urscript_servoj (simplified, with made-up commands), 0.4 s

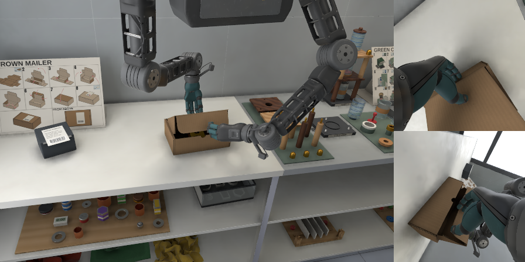R joints -30 26 -80 80 -121 -66 44, 22 -31 110, 94 -15 -31, 15 99 -2, 50, tips 15 14 125, 21 80 125, 4 79 125, -12 80 122. L joints -2 6 -49 90 12 -94 45, 193 -12 88, -77 5 -63, -63 3 78, 50, tips 15 -14 124, 21 -79 125, 4 -80 125, -12 -80 122. Torso joints 610. Base. Camera -872 456 762, 77 -33 -55, -37 -93 5
right: servoj([-0.5294, 0.4588, -1.3878, 1.3936, -2.1117, -1.1475, 0.7617])
right: rq_move(122)
right: set_thumb([0.015, 0.014, 0.125])
right: set_index([0.021, 0.080, 0.125])
right: set_middle([0.004, 0.079, 0.125])
right: set_ring([-0.012, 0.080, 0.122])
left: servoj([-0.0354, 0.0979, -0.8497, 1.5684, 0.2078, -1.6441, 0.7905])
left: rq_move(122)
left: set_thumb([0.015, -0.014, 0.124])
left: set_index([0.021, -0.079, 0.125])
left: set_middle([0.004, -0.080, 0.125])
left: set_ring([-0.012, -0.080, 0.122])
set_torso([0.610])
set_base([0.000, 0.000, 0.0000])

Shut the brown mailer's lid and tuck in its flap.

right: servoj([-0.5626, 0.5383, -1.3085, 1.6094, -1.8612, -0.8907, 0.6804])
right: rq_move(121)
right: set_thumb([0.015, 0.015, 0.125])
right: set_index([0.020, 0.080, 0.125])
right: set_middle([0.004, 0.081, 0.126])
right: set_ring([-0.012, 0.080, 0.121])
left: servoj([-0.0505, 0.1110, -0.8638, 1.5952, 0.1823, -1.6262, 0.8035])
left: rq_move(125)
left: set_middle([0.004, -0.078, 0.125])
set_base([0.000, 0.000, 0.0001])
